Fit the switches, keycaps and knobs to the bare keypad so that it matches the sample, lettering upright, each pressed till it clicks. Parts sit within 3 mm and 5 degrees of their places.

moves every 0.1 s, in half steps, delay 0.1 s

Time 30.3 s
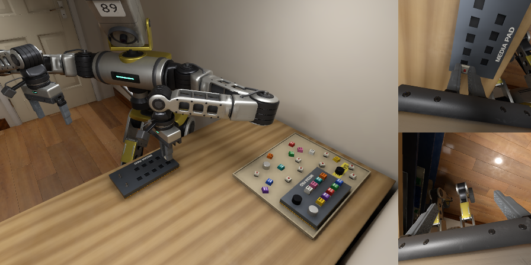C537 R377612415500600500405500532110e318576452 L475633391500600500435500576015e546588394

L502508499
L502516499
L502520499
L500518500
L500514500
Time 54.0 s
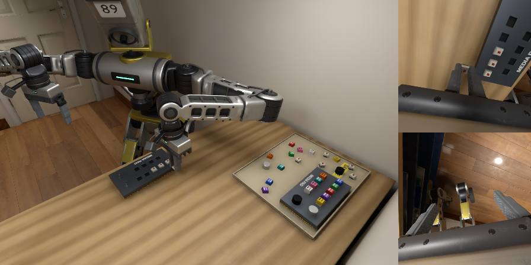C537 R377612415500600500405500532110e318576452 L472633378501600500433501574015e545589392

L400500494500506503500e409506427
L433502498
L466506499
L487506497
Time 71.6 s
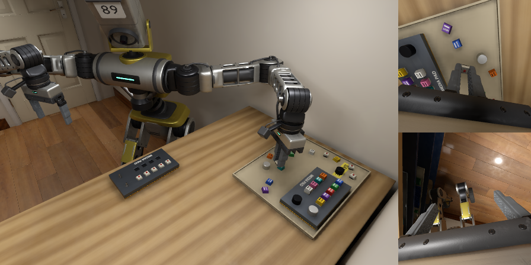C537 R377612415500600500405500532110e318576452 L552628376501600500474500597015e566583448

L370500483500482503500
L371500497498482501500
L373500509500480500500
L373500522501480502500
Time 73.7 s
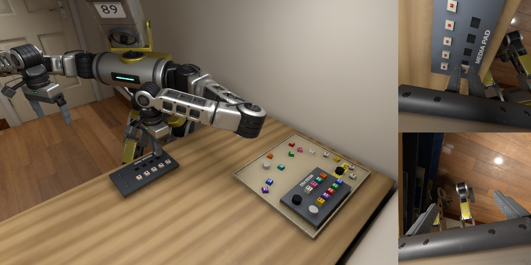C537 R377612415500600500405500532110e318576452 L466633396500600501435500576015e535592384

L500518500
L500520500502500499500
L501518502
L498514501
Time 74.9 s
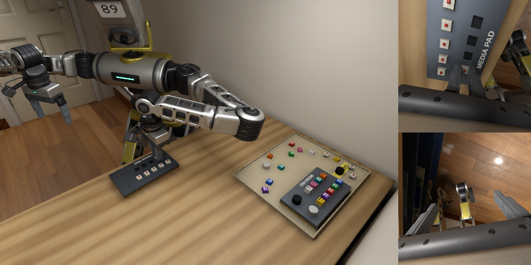C537 R377612416500600500405500532110e318576452 L465639396501600501435500576015e535595384

L500510500
L500502500501500502510
L500500500501500502507
hold
L500498500
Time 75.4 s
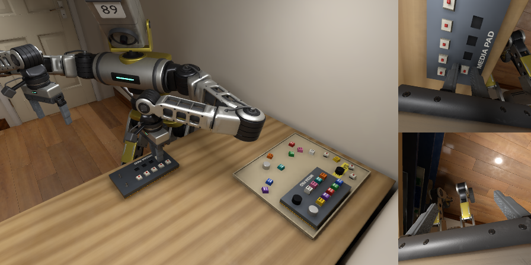C537 R377612415500600500405500532110e318576452 L465639396501600502435499576022e535595384

L502496499
L504480499
L512464495
L538460487498498501500
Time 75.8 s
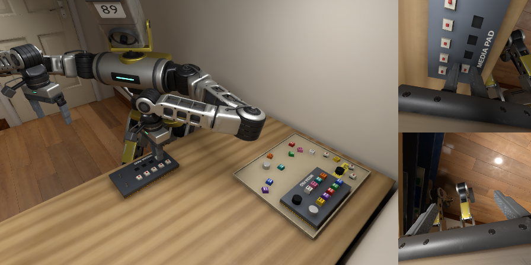C537 R377612415500600500405500532110e318576452 L467634396501600502435499576022e537593385

L571466476
L600482464497498500500
L618496458497496500500
L627500456500496500500
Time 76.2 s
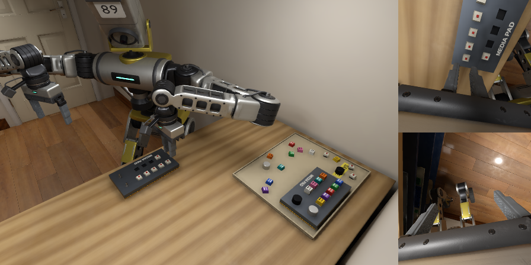C537 R377612415500600500405500532110e318576452 L487630389500600500433500574022e556588406

L628500454500496500500
L628500454499496498500e537484605
L628500454499496498500
L628500460
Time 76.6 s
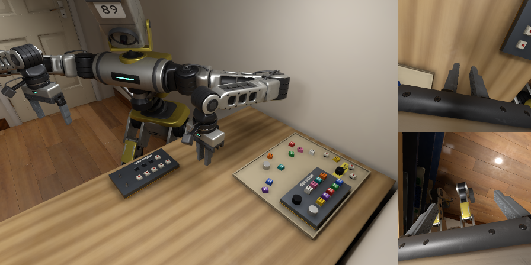C537 R377612415500600500405500532110e318576452 L516630379499600500430499572022e565584431

L627502469499496498500
L627502481499496498500e504496549
L627500497499496498500
L625500514
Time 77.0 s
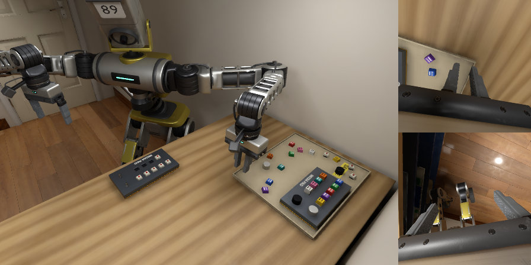C537 R377612415500600500405500532110e318576452 L541630375499600500429500570022e566582443

L625500529502496499500
L624502541502496499500e496496552
L623502549499496498500e495502548
L626500552499496498500e495500538
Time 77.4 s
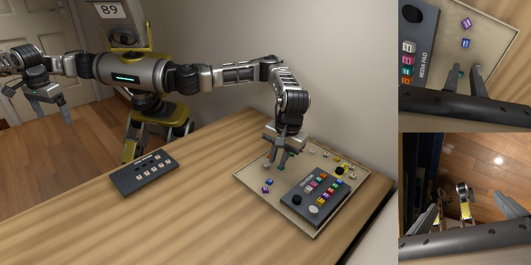C537 R377612415500600500405500532110e318576452 L568630382499600500427499568022e565581455

L624500553e496500524
L624500553502496499500
L621502553
L608504546500498497500
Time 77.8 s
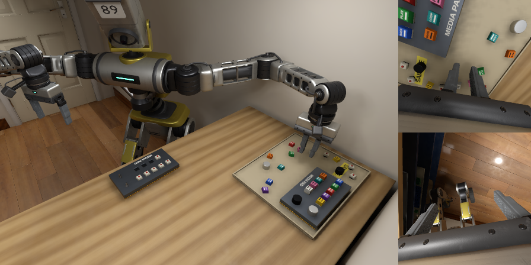C537 R377612415500600500405500532110e318576452 L596630394499600500424499565022e564581458

L590510537500498497500
L559522521
L526532507
L507526499
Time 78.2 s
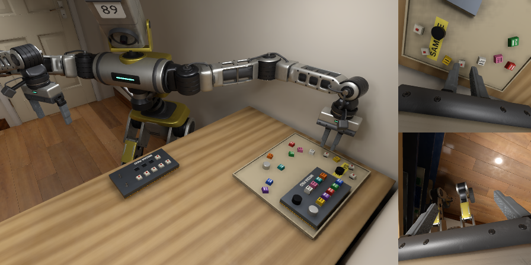C537 R377612415500600500405500532110e318576452 L613634402500600500424500565022e565581455

L502514499500498500500
hold
hold
hold
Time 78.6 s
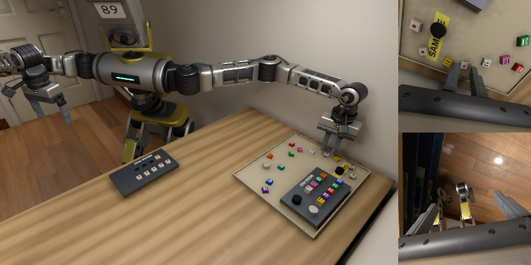C537 R377612415500600500405500532110e318576452 L613636402500600500423500564022e565582455

hold
L502506499500498500500
L502512499500494500500
L500516500e500514503
L498518501500498500493e501512502
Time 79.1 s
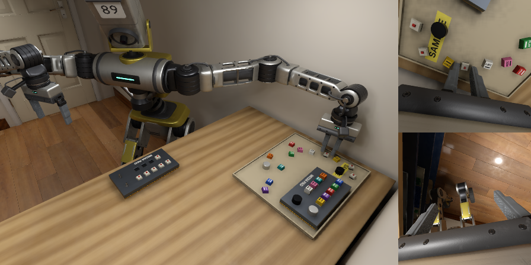C537 R377612415500600500405500532110e318576452 L614638402500600500422500562022e565583455

L500516500
L500510500
hold
L500502500499500498492
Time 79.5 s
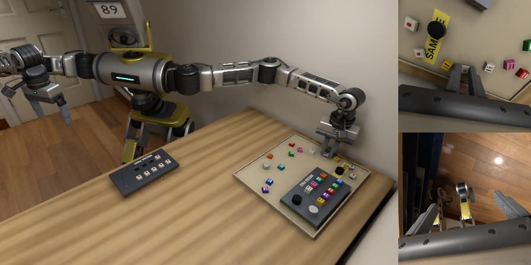C537 R377612415500600500405500532110e318576452 L614640402500600500421500562016e565584455

L500502500500500500492
L500502500500500500493
hold
hold
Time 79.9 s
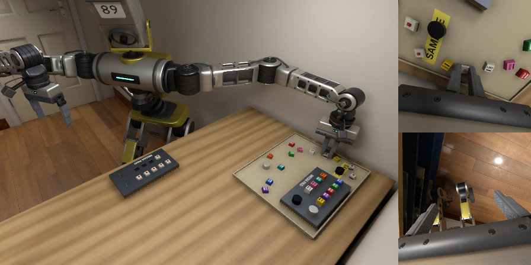C537 R377612415500600500405500532110e318576452 L614640402501600500421500562015e565584455

hold
L500498500
L499482498
L492462496
L467448488500502500500
L437446477
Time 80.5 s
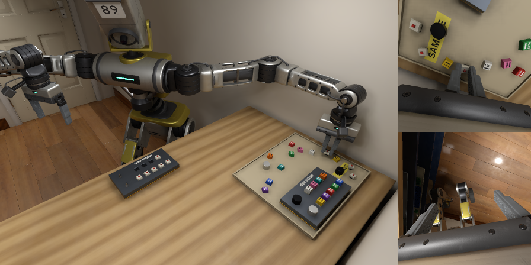C537 R377612415500600500405500532110e318576452 L612634401500600500421501562015e565581457

L407464465501504502500e495492519
L386488456501504502500e497502513
L377500451500504500500e500504503
L374502451500504503500e502504490
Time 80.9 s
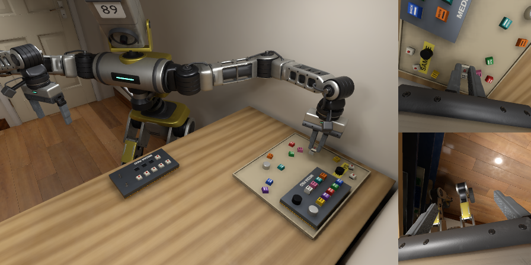C537 R377612415500600500405500532110e318577452 L587628391501600500423501564015e564580459

L374500451500504503500e505504478
L373500452500504503500e506504464
L372502455500506503500e506506451
L374502456500506500500
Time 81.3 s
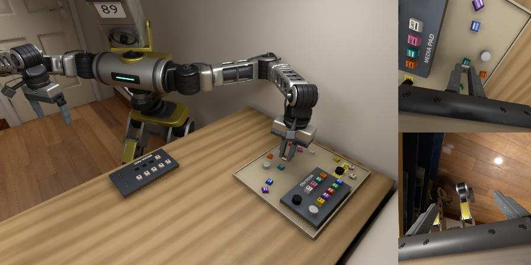C537 R377612415500600500405500532110e318576452 L562628382500600500425500567015e565581452

L374500466500504500500
L373500480500504503500
L373502496500504503500
L371502507500504500500
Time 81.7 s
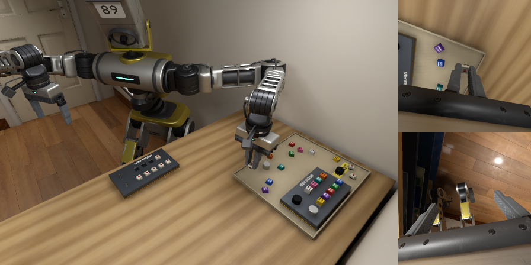C537 R377612415500600500405500532110e318576452 L531628376501600500428500570015e566582438

L370500518500506500500
L371500528
L372500533500504503500
L372500533501504502500
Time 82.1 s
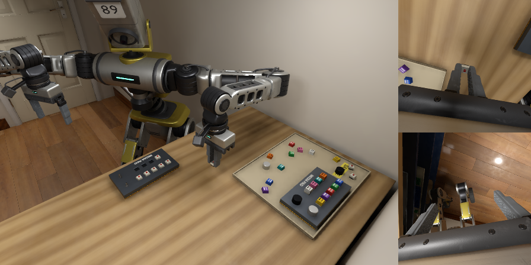C537 R377612415500600500405500532110e318576452 L505628381501600499430501572015e562586419

Re502500499 L370500531501504502500e436522371
L370500531501504502500
L376500532501504502500
L386504531501504502500
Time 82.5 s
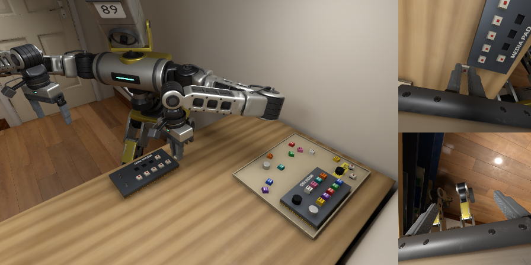C537 R377612415500600500405500532110e318576452 L473628389501600500433500575015e543590391

L414510521
L448518512498502501500
L477522506
L493520501
